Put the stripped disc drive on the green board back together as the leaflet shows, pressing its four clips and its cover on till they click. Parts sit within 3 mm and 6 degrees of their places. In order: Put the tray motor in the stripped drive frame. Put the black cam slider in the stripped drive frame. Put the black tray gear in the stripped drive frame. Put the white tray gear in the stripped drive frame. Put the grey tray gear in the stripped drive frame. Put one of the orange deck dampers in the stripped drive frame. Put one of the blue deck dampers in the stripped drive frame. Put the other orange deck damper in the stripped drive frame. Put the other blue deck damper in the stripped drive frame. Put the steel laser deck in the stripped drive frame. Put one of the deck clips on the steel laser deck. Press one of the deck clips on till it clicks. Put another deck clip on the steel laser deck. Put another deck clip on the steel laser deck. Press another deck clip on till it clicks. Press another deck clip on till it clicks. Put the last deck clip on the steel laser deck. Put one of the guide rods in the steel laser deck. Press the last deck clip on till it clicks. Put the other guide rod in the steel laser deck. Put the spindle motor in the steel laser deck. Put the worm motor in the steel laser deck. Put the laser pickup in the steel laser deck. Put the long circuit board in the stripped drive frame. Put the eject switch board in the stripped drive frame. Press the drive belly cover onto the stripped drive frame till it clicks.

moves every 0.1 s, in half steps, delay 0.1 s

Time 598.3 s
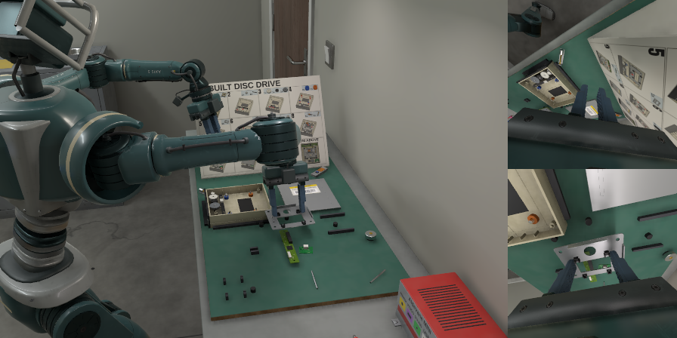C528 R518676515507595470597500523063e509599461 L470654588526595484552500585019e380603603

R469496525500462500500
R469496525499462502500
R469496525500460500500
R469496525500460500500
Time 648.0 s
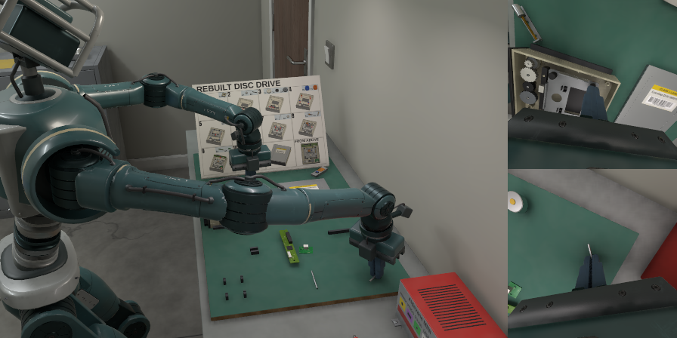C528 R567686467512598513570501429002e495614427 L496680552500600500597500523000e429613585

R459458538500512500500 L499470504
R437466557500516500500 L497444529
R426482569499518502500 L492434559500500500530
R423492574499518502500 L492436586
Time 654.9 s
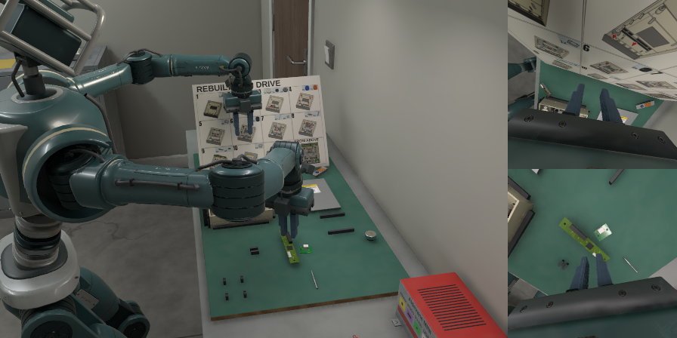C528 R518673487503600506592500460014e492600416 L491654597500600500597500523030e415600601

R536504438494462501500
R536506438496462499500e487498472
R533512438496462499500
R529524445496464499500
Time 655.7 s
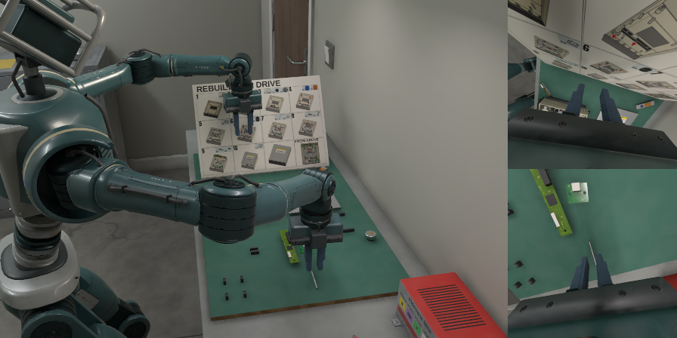C528 R530681465500600502600500508014e488603407 L491654597500600500597500523030e415600601

hold
R500500500500500500500
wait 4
R500512500500502500500
R500526500499506502500
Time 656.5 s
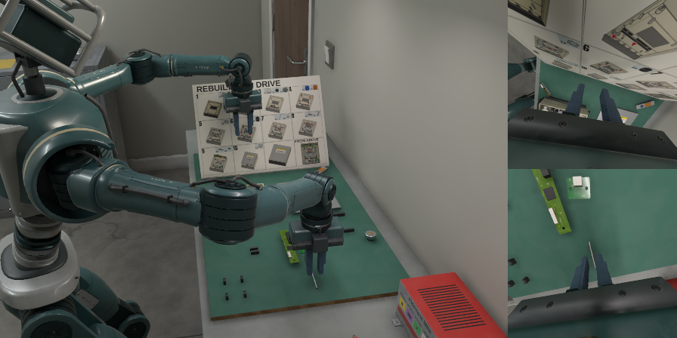C528 R530683465500600501599500512014e489604407 L491654597500600500597500523030e415600601

R500532500
R500524500
R501514498
hold
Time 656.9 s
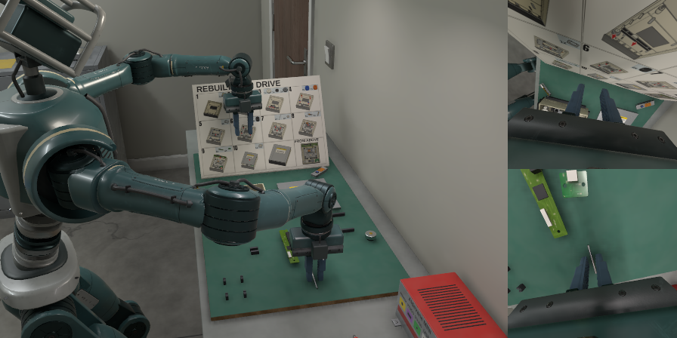C528 R530688465499600501600501509014e489606408 L491654597500600500597500523030e415600601

hold
hold
R500502500500500500486
hold
hold
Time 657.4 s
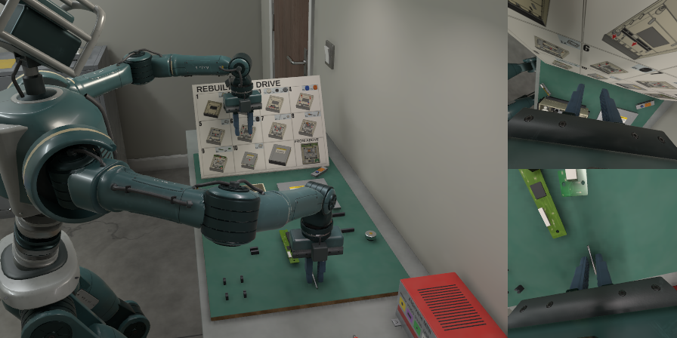C528 R531688465500600501600500509011e489606408 L491654597500600500597500523030e415600601

hold
hold
hold
R498488499
R498474503500502500500
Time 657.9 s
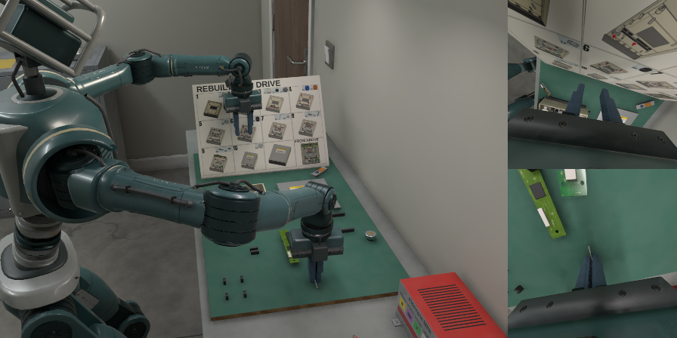C528 R531688465500600501600500509003e489606408 L491654597500600500597500523030e415600601

R494464517501510498500
R484466532500522500500
R476472551500530500500
R469480566500536500500e514484533
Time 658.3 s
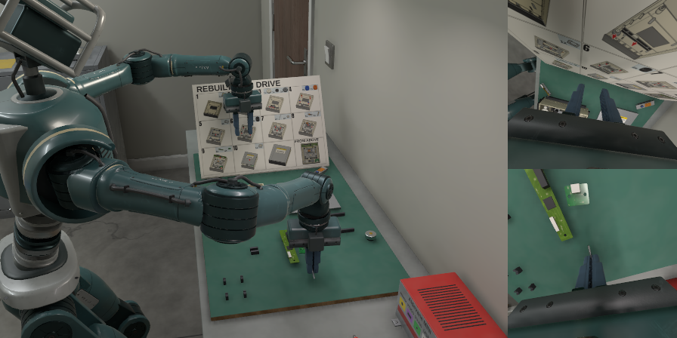C528 R529682468500600501600500501003e489604408 L491654597500600500597500523030e415600601

R466488574500538500500e518484545
R465492575500538500500
R464494574502536501500
R462494576502536501500
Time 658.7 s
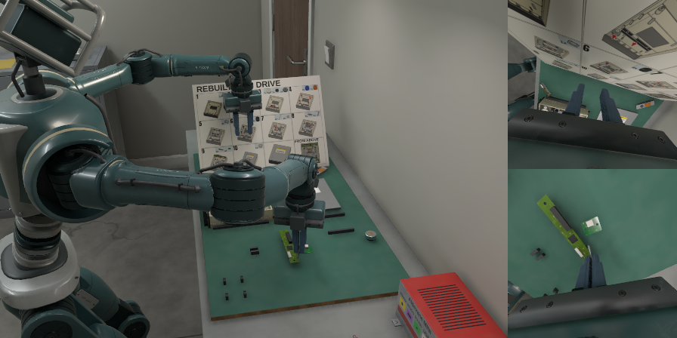C528 R522679482500600501597500475003e493601417 L491654597500600500597500523030e415600601

R464494574500538500500
R465494575500538500500
R465494575500538500500
R464494574500538500500
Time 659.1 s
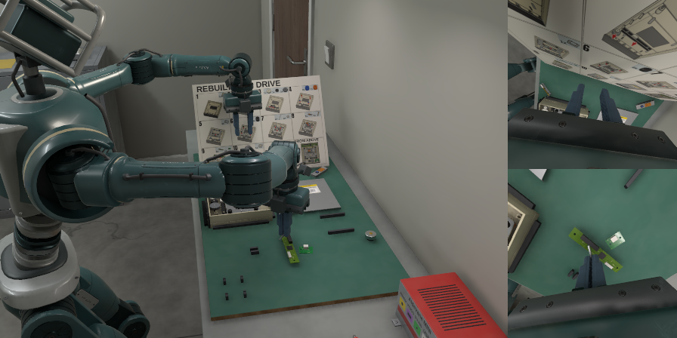C528 R514678498500600501587501450003e496601429 L491654597500600500597500523030e415600601

R464494574500538500500
R465492575502538501500e502494566
R465494575502538501500e499490571
R465494575501538498500e496496572
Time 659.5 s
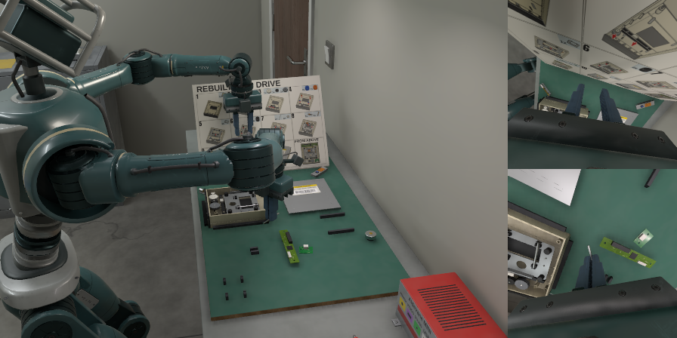C528 R507677514499600501570501429003e497600442 L491654597500600500597500523030e415600601

R464494574501536498500e493496569
R464494574500536500500e490500567
R465494575500538500500e485500574
R464496574500538500500
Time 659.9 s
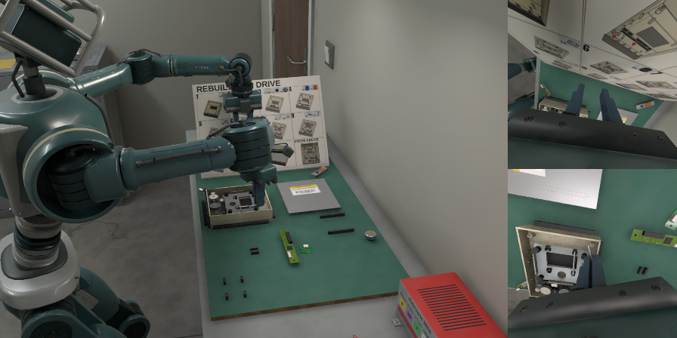C528 R499675529500600501549501413003e495599457 L491654597500600500597500523030e415600601

R466502571500536500500
R468506563502534501500
R475512548500528500500
R484514532501520498500
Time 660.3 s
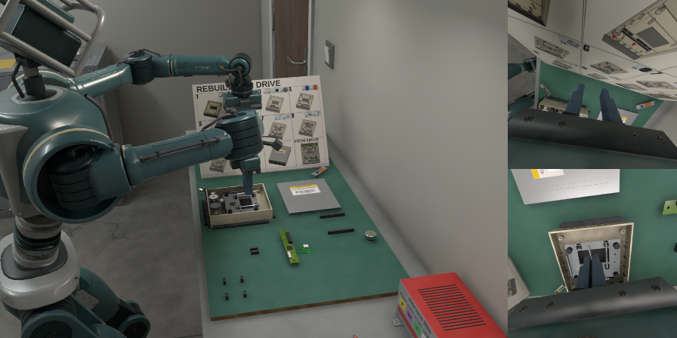C528 R492676544499600500524500403003e491600472 L491654597500600500597500523030e415601601

R492510516
hold
hold
hold
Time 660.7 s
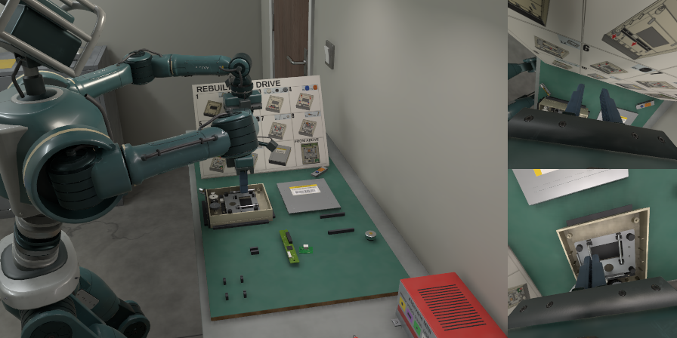C528 R490677548500600501515501401003e489602476 L491654597500600500597500523030e415601601

hold
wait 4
R500506500499500509500
R498512499496500517500
R498516499
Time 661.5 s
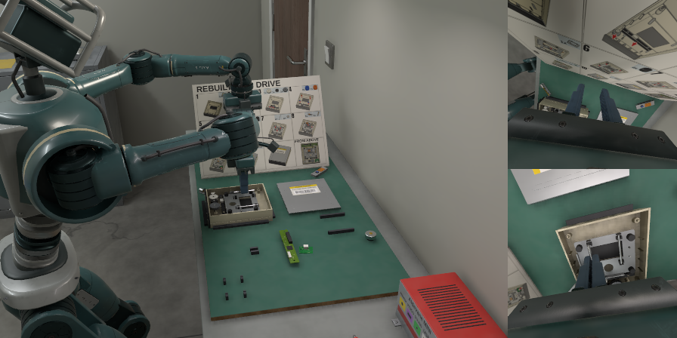C528 R490678548496600500515501401003e489603476 L491654597500600500597500523030e415601601

R500514500498500506500
R500510500
R502506501
R503504502501500498500
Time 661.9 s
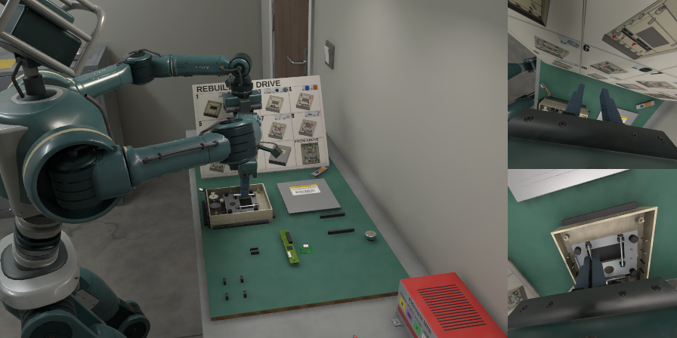C528 R490681548491600499515500401003e489606477 L491654597500600500597500523030e415601601

R506502502
R504502501502500494500
R503502499502500489500
R503502499502500489500
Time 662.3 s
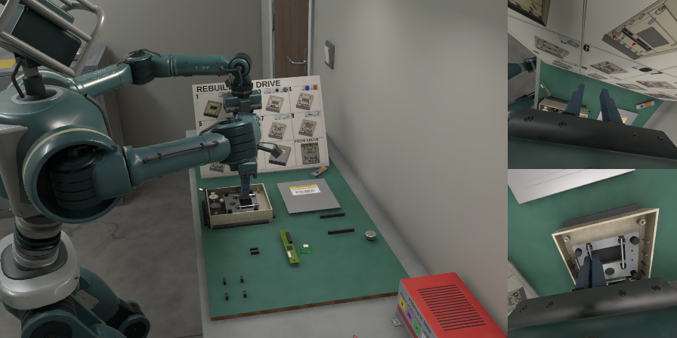C528 R490681548494600500515501401003e489606477 L491654597500600500597500523030e415601601

R503502499500500493500
R502504501
R502504501499500497500
hold
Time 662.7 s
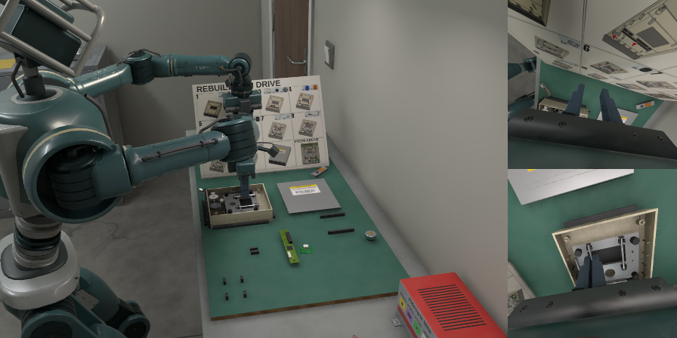C528 R490682548499600500515500401003e489605477 L491654597500600500597500523030e415601601

R501502498
hold
hold
R501502498500502500510
R500502500500502500507
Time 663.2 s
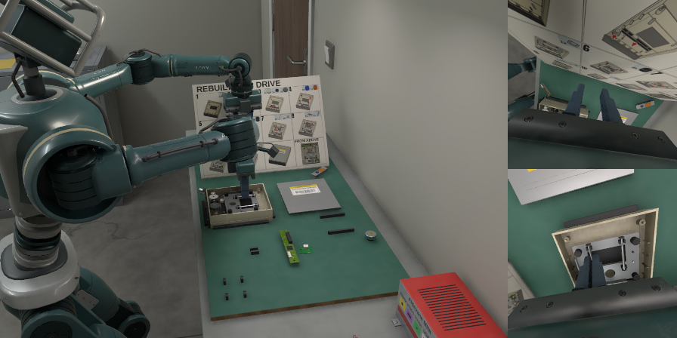C528 R490682548499600500515500401003e489605477 L491654597500600500597500523030e415601601

hold
R499500502
hold
hold
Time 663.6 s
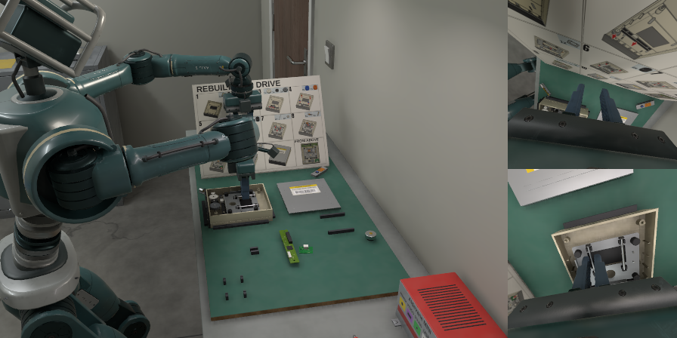C528 R490682548499600500515500401009e489605477 L491654597500600500597500523030e415601601

hold
R500478500
R505456496
R531450482502500494500
R559460465502500489529
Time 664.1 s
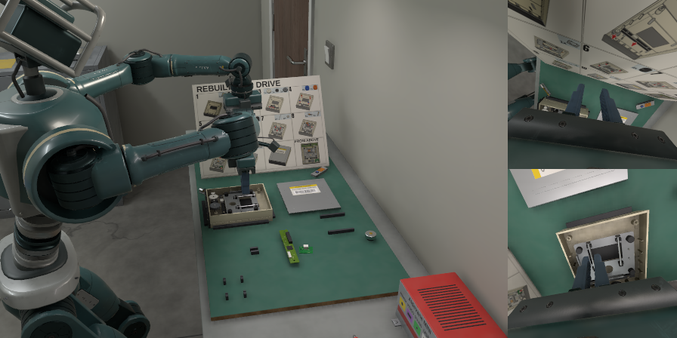C528 R491676548500600500515500401009e489602476 L491654597500600500597500523030e415601601

R583476454502500487500
R592492448502500487500
R595502445501500484500
R597504444501500484500
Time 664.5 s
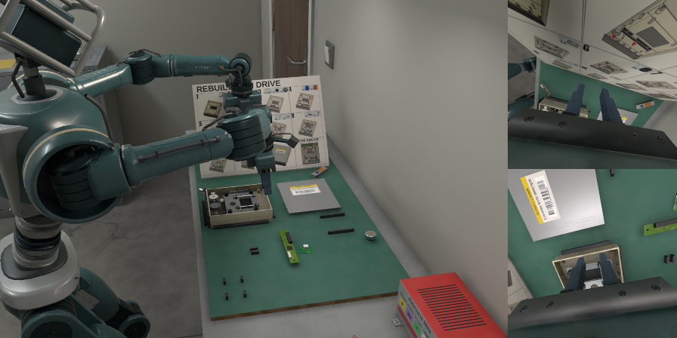C528 R508672538509600502514501401031e493598467 L491654597500600500597500523030e415601601

R598502445503500485500
R598502445503500485500
R595504445503500485500
R595504445503500485500
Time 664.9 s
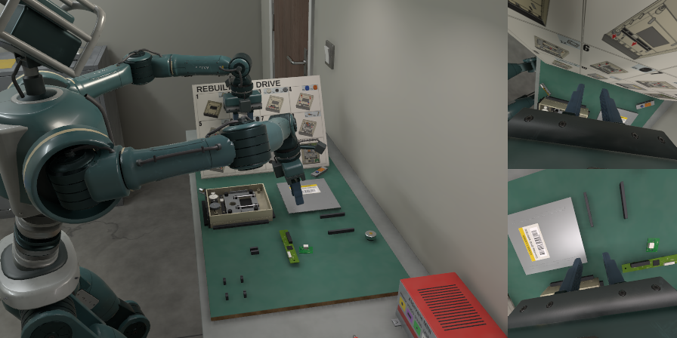C528 R529673527520598504515501401038e495599457 L491654597500600500597500523030e415601601

R595502445503500485500e505504470
R595502445501500484500e502500475
R595502445501500484500
R595504445503500485500
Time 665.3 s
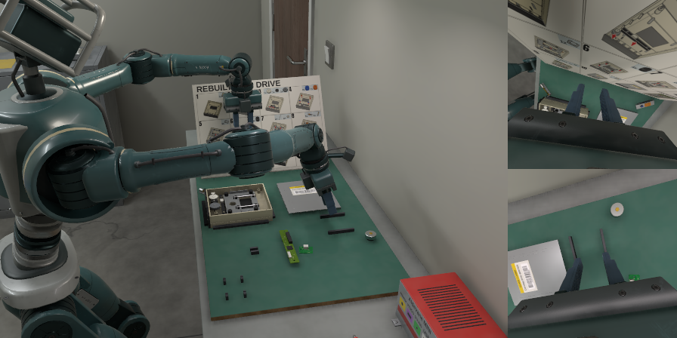C528 R549674515531595505515500401038e496600450 L491654597500600500597500523030e415600601

R593510446503500485500
R582518451502500487500
R562524464502500489500
R539528477501500491500
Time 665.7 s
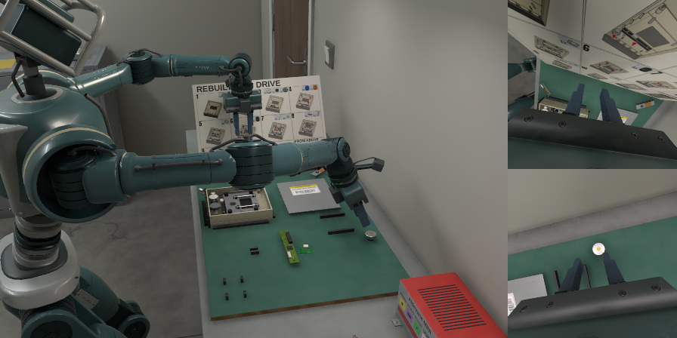C528 R567676504540592507515501401038e497604448 L491654597500600500597500523030e415600601

R518520490
hold
hold
hold
hold
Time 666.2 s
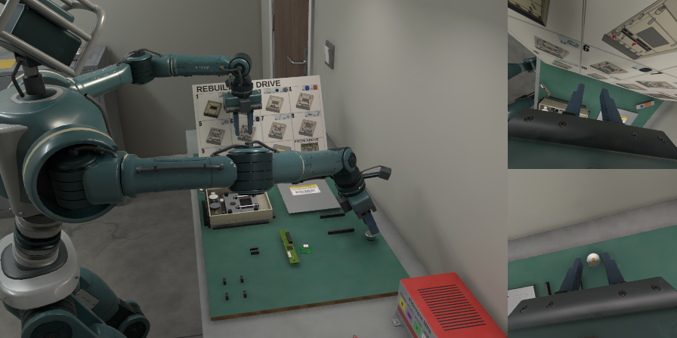C528 R571680503543590507515501401038e497608448 L491654597500600500597500523030e415600601

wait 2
R500512500501500498500
R500526500
R498532499
R499526502
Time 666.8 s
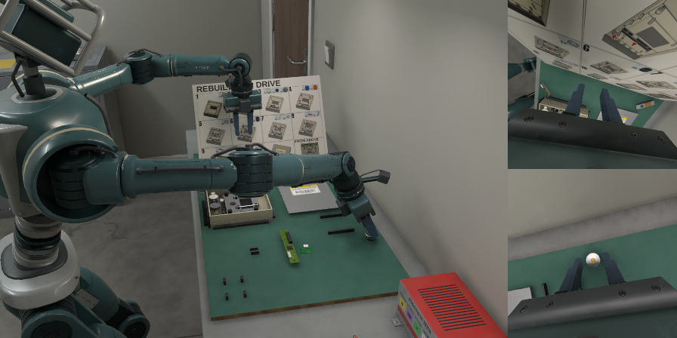C528 R571683503543590507515501401038e497609448 L491654597500600500597500523030e415600601

R499514502
hold
hold
R500500500500500500482
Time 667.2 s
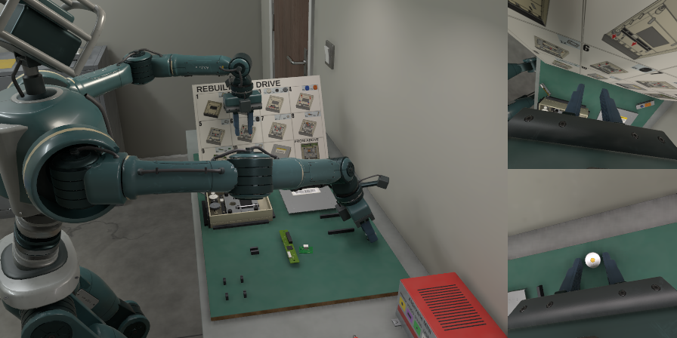C528 R571686503543590507515501401038e497611449 L491654597500600500597500523030e415600601

hold
hold
R500500500
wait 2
R500490500
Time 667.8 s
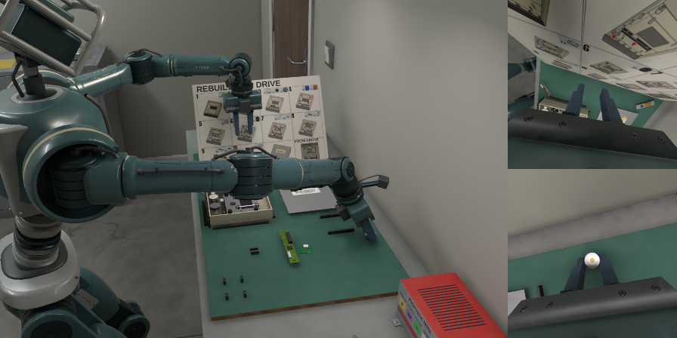C528 R571686503543590507515501401027e497611449 L491654597500600500597500523030e415600601

R497478501
R480466509
R455464518
R431470529
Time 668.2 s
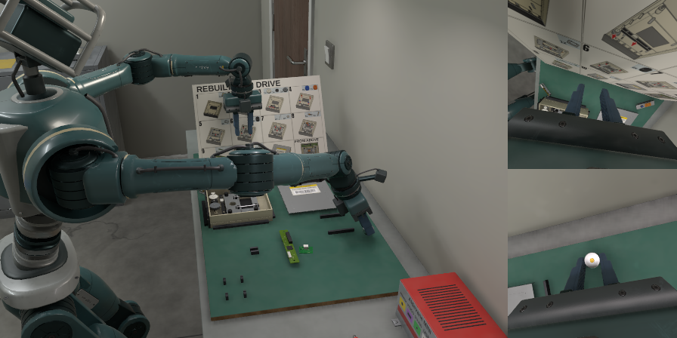C528 R568681504543590508515501401027e497608447 L491654597500600500597500523030e415600601

R414480537
R407488540
R406492541e498474503
R403494542e497472512
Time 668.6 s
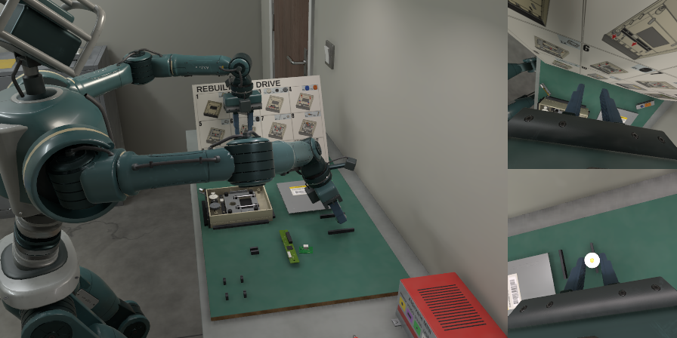C528 R550677511543590507515501401027e497601444 L491654597500600500597500523030e415600601

R403494542
R406492541
R406492541
R403492542
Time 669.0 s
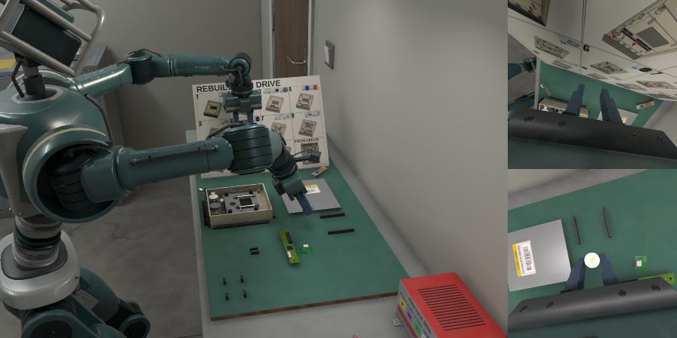C528 R530675520543590507515501401027e496596447 L491654597500600500597500523030e415600601

R403492542
R404494540
R406494541e488488554
R406494541
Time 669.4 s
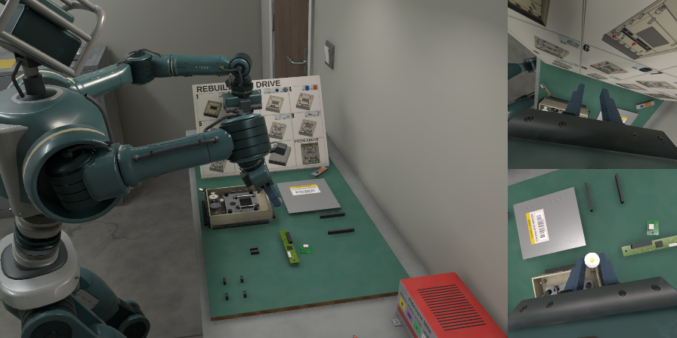C528 R510674528543590507515501401027e495594455 L491654597500600500597500523030e415600601

R404494540
R407496540
R414502537
R433508530
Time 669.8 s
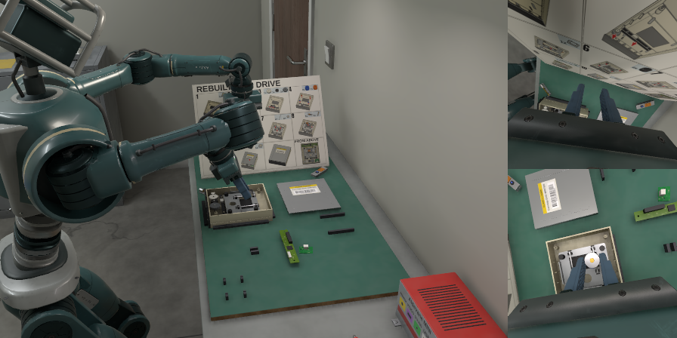C528 R490673536543590507515500401027e492593467 L491654597500600500597500523030e415600601

R452512522
R476508511
R493504503
hold
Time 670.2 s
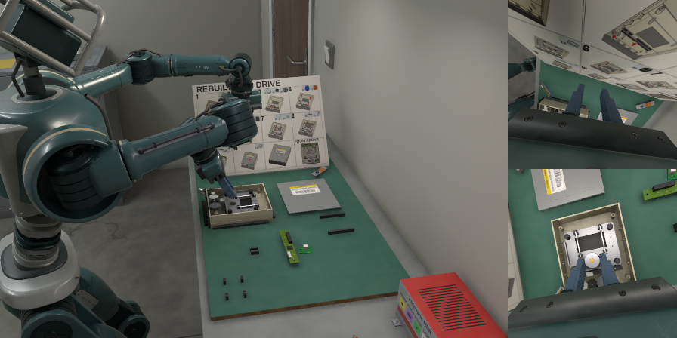C528 R481674540543590507515500401027e489595475 L491654597500600500597500523030e415600601

hold
hold
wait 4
R500510500512502500500
R500520500522502503500
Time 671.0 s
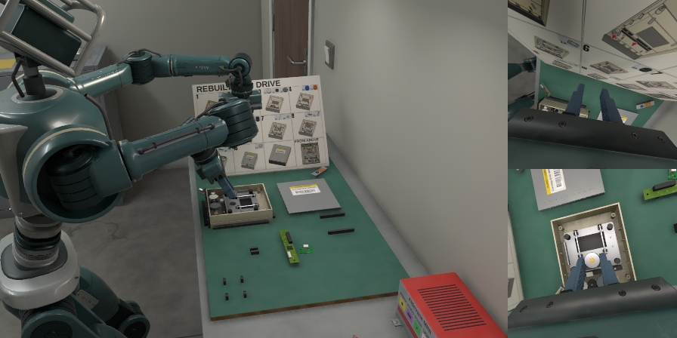C528 R482675540543590507515501401027e489595475 L491654597500600500597500523030e415600601

R498522499526500505500e514514471
R498516499521498504500e511508472
R500514500512500500500
R500512500
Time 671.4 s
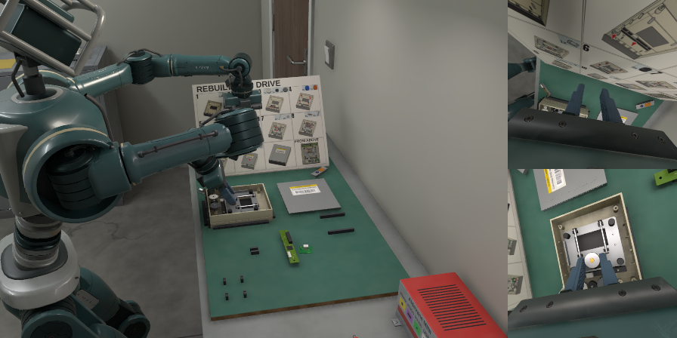C528 R481679540541589522514517403027e492597470 L491655597500600500597500523030e415600601

R500504500500500500500
hold
hold
hold
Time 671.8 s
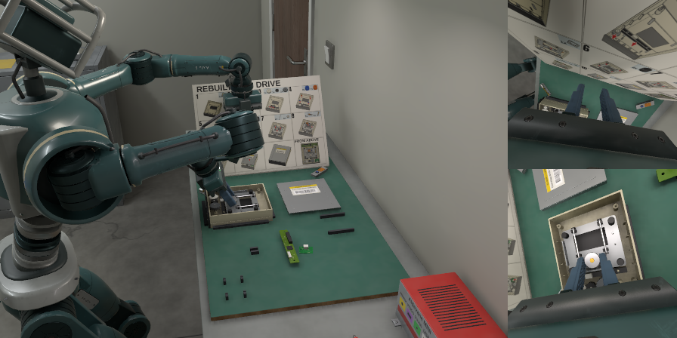C528 R481680540541589522514518403027e492598469 L491654597500600500597500523030e415601601

R499500497
R501498496
R502500494
R502500497494500498500
R500502500485500497500
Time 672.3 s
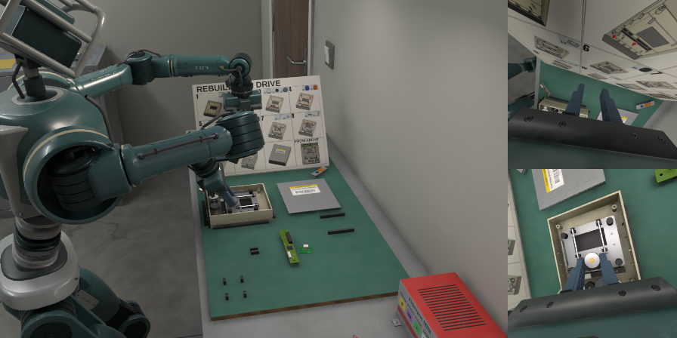C528 R482680539541589522514517403027e492598468 L491654597500600500597500523030e415601601

R499502502482500498500
R499502502484500499500
R499504502485500497500
R499506502488500497500
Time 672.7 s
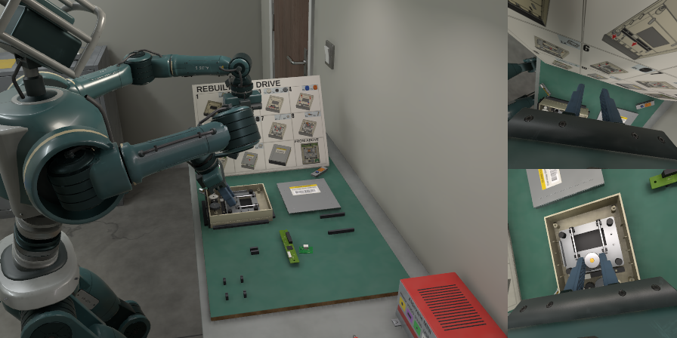C528 R481680539542590511514505401027e490598473 L491654597500600500597500523030e415601601

R499510502491500499500
R499514502497500501500
R499514502
R499514502501500503504
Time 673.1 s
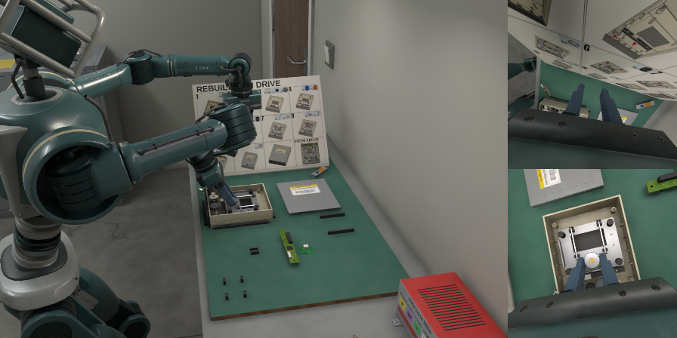C528 R481680540544589506514500401027e488598477 L491654597501600500597500523030e415601601

R499510502
R499508502
hold
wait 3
R500504500506498502500
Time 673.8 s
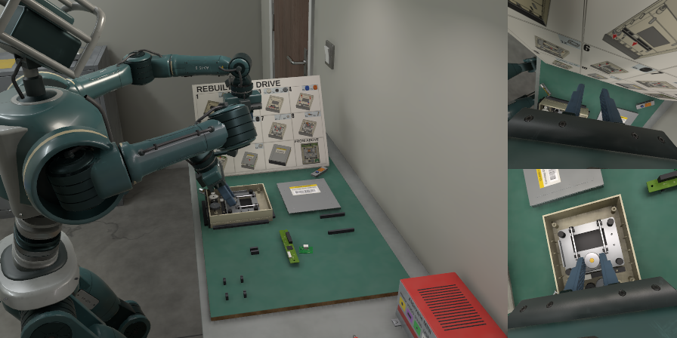C528 R481681540544590506514499401027e488598477 L491654597500600500597500523030e415601601

R500500500509498504500
R500498500509500504500
R501496498508500503500
R499496497500500500500
